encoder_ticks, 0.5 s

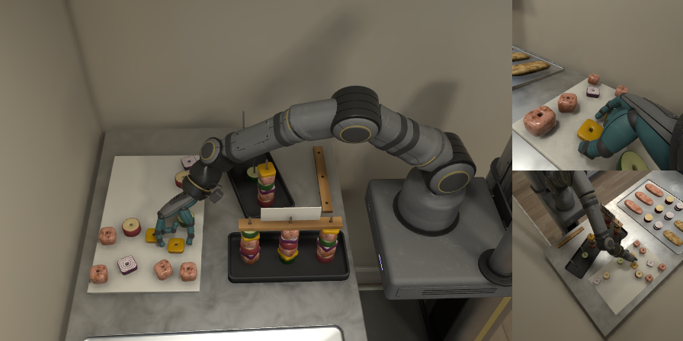R joints -7 46 -18 84 80 39 -56, 628 66 28, -3 50 -87, 100 6 0, 29, tips 13 11 104, 13 69 106, 5 36 62. Torso joints 533. Base. Camera 486 774 1055, -3 -66 -75, -100 3 1
1967,2576,1848,3005,2963,2494,1410,29,13,11,104,13,69,106,5,36,62,533,0,0,2048

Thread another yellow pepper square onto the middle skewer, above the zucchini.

1970,2583,1854,3005,2972,2489,1399,25,13,15,104,13,64,105,6,36,62,533,0,0,2048
